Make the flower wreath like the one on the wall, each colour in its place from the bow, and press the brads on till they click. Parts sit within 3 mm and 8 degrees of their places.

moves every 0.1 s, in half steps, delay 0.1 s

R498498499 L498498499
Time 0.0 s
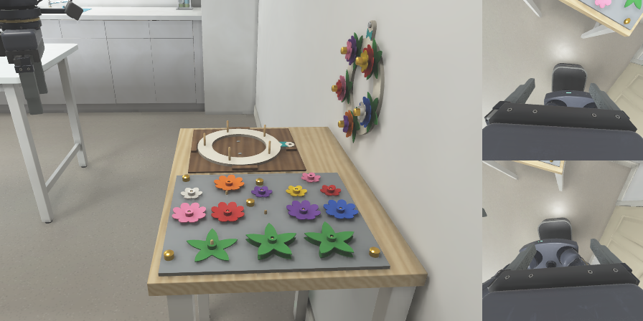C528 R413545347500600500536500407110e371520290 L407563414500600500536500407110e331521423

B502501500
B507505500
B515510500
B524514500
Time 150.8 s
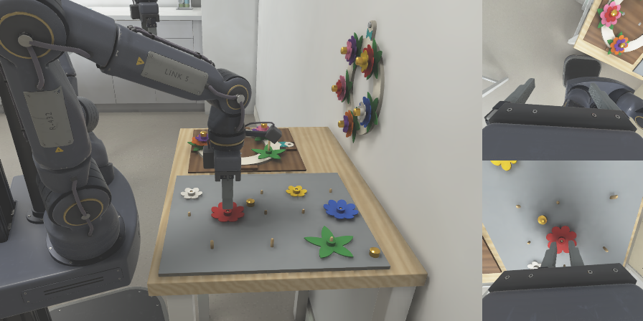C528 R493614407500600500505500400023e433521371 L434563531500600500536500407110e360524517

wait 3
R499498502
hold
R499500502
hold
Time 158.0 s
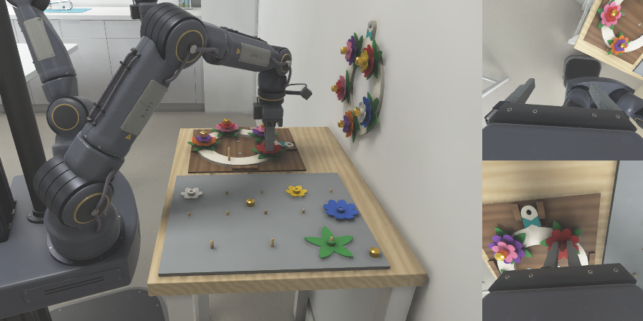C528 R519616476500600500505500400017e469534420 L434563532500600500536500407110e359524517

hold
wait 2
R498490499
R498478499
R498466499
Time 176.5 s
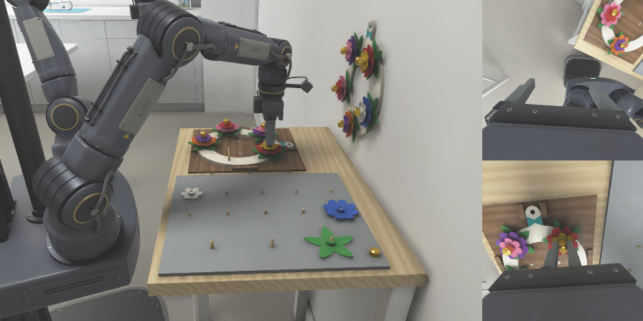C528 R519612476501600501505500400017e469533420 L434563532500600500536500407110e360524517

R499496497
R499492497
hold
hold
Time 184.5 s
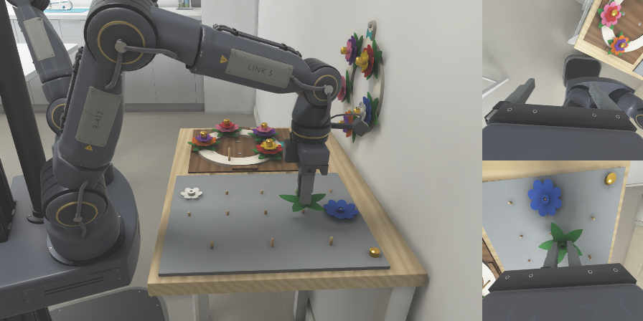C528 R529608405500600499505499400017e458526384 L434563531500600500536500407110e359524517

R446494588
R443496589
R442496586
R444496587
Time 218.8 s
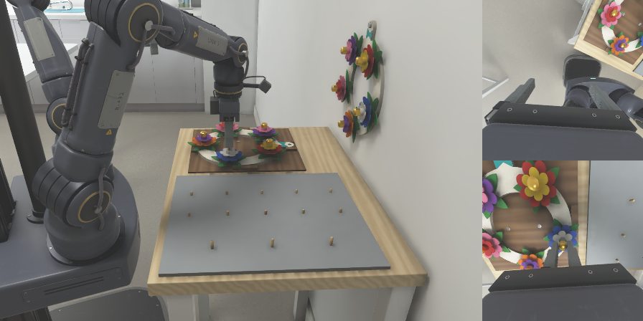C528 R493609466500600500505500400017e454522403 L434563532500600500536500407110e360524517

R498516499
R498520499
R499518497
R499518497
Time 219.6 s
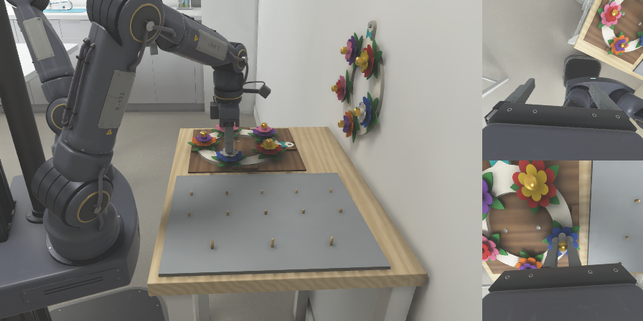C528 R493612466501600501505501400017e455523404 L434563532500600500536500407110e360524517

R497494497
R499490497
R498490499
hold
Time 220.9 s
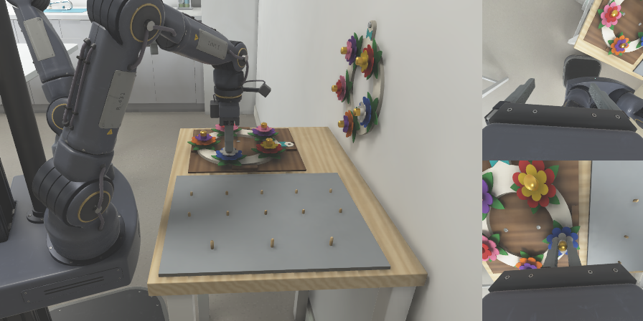C528 R493611466500600500505500400017e455523404 L434563532500600500536500407110e359524517

hold
hold
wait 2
R498484499
R496468498500500500540
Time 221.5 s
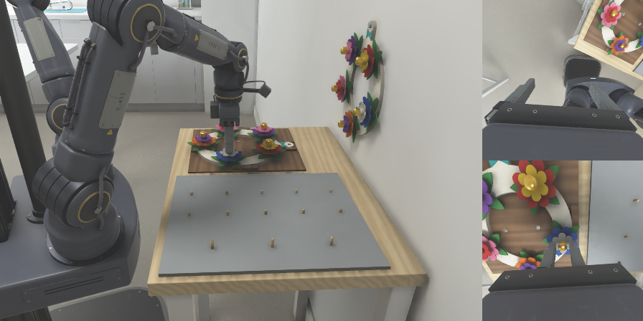C528 R493611465500600500505500400026e455523404 L434563532500600500536500407110e360524517

R496456498500500500540
R495450498500500500540
R487432499500500500537
R477416497
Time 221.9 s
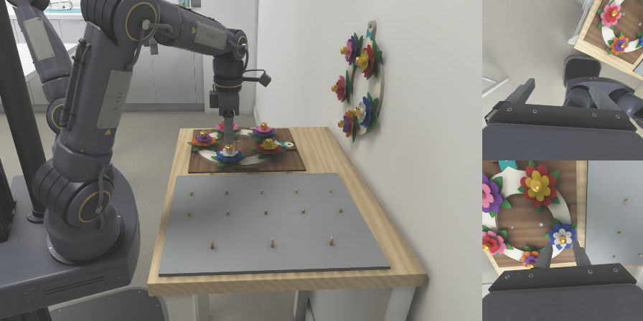C528 R492603465500600500505500400047e453522402 L434563532500600500536500407110e359524517

R467410496
R462412496
R460422496
R463436495
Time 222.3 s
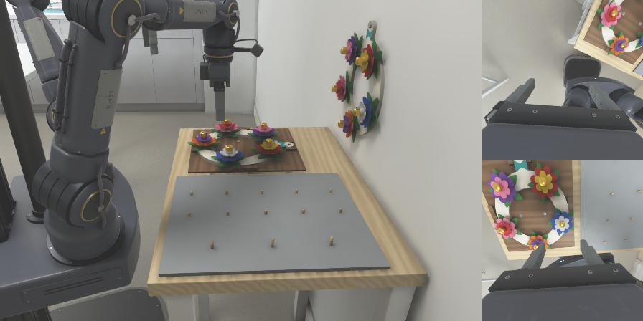C528 R487586465500600500505500400070e448520397 L434563532500600500536500407110e360524517

R471456496
R481470498
R490484498
hold
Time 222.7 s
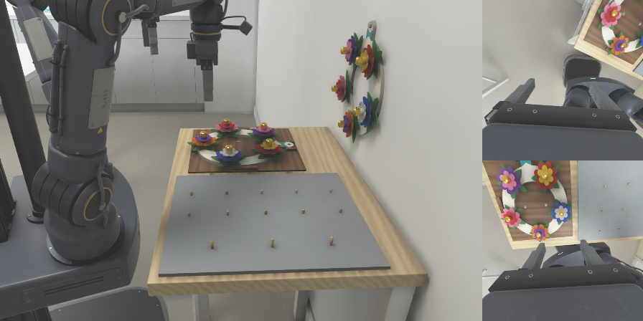C528 R481575465500600500505500400070e445519395 L434563532500600500536500407110e360524517

hold
hold
hold
hold
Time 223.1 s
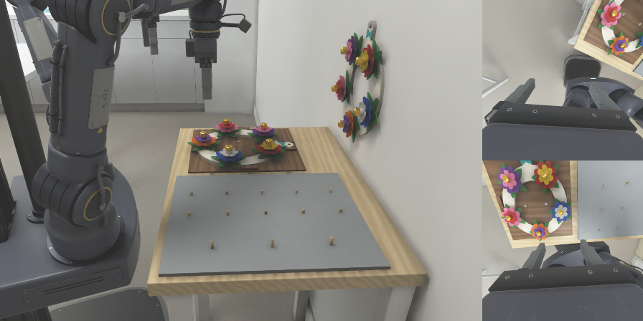C528 R480575465500600500505500400070e445519395 L434563532500600500536500407110e360524517

hold
hold
hold
hold
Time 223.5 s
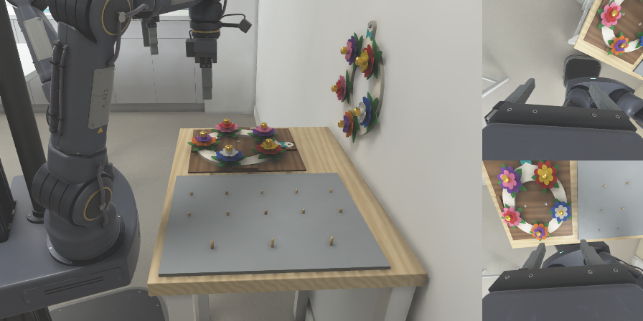C528 R480575465500600500505500400070e445519395 L434563532500600500536500407110e360524517

done
